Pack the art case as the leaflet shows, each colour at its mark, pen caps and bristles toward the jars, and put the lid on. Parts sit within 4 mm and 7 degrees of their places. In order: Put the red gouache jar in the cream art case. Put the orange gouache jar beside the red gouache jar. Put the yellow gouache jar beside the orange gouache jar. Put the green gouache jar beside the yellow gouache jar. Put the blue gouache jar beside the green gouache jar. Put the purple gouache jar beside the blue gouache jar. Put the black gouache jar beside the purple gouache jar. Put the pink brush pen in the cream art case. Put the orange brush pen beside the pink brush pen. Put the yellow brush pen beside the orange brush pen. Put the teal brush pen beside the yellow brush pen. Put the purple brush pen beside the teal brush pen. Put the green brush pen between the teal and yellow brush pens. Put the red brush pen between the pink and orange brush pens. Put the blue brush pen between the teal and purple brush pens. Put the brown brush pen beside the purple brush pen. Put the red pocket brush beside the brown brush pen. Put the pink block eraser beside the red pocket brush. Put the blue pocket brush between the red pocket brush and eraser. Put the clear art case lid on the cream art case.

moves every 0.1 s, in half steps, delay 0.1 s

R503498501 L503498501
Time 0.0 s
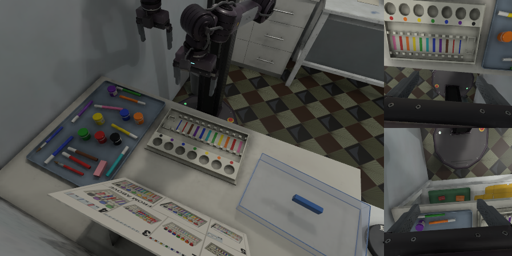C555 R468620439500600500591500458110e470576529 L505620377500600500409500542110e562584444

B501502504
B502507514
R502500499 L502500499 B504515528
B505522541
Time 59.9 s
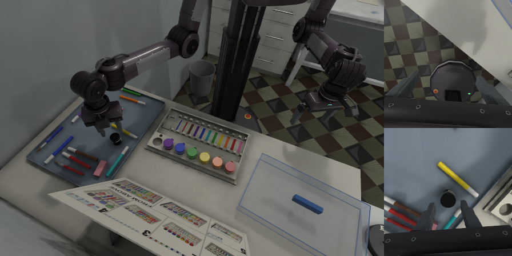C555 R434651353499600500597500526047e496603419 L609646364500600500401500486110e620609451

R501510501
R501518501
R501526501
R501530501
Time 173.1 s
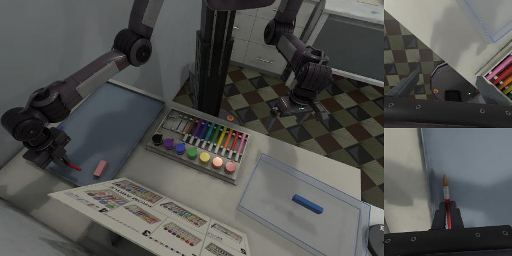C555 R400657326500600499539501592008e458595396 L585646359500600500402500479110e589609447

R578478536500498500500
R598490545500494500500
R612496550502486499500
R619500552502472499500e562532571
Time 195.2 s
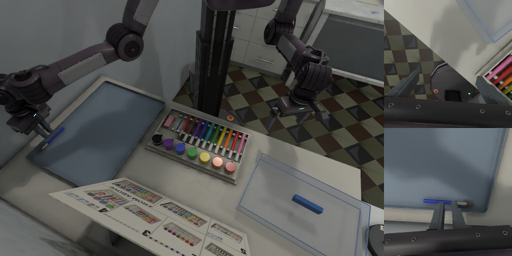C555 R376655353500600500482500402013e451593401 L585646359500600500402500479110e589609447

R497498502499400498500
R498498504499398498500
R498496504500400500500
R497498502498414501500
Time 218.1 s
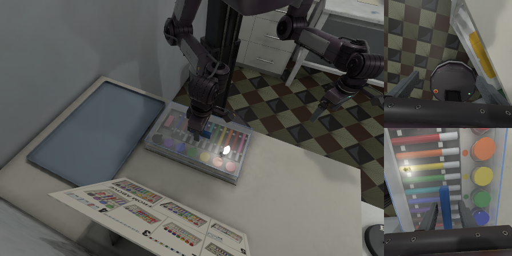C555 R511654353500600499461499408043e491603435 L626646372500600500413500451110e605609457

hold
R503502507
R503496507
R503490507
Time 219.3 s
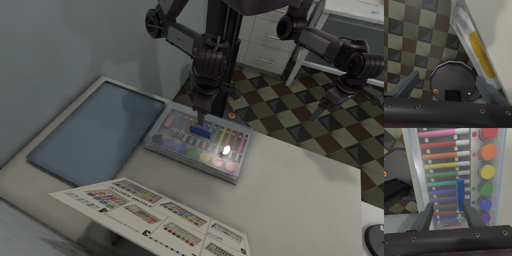C555 R515637363500600499461499408063e473595435 L626646372500600500413500451110e605609457

R521474526501500497532e432468429
R511484517e412454371
R498494511500500500500e437458391
R495498504501500502500
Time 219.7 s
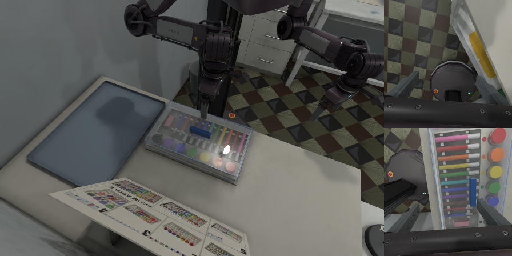C555 R519631370501600500461500408110e458587420 L626646372500600500413500451110e605609457

R500498504
hold
hold
hold
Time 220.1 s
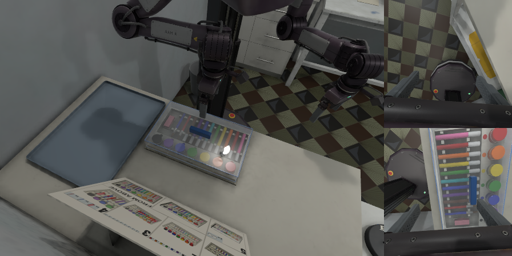C555 R518631370500600500460500408110e455584415 L626646372500600500413500451110e605609457

hold
R502500499
hold
R501498502
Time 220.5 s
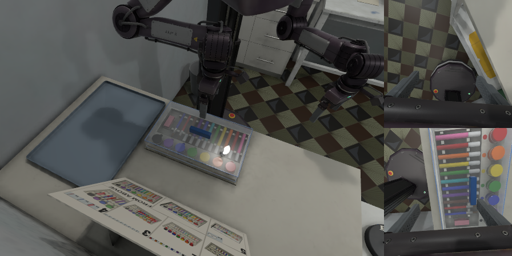C555 R518631370500600500460500408110e455584415 L626646372500600500413500451110e605609457

hold
hold
hold
hold
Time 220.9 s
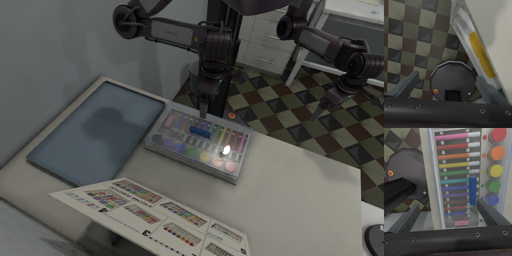C555 R518631370500600500461500408110e455585415 L626646372500600500413500451110e605609457

hold
hold
hold
hold
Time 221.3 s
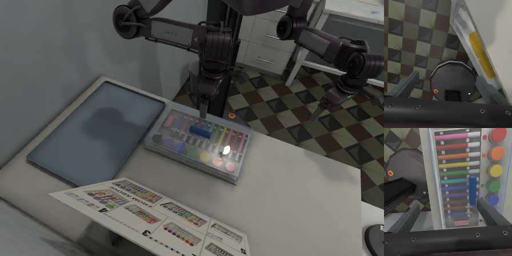C555 R518631370500600500461500408110e455585415 L626646372500600500413500451110e605609457

done
